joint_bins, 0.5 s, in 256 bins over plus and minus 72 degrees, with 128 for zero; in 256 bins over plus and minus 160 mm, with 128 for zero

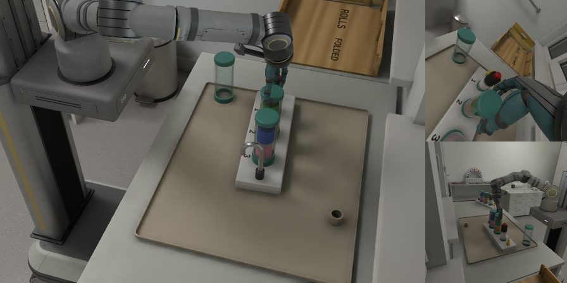R joints 44 64 71 76 142 -67 118, 545 25 184, -4 -21 -98, 16 96 -21, 69, tips 12 -1 105, 20 80 106, 5 80 105. Torso joints 574. Base. Camera 680 -951 969, -20 68 -70, 96 28 0

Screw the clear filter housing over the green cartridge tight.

101 141 128 91 114 81 41 186 128 131 128 128 123 128 128 122 128 128 128 128 128
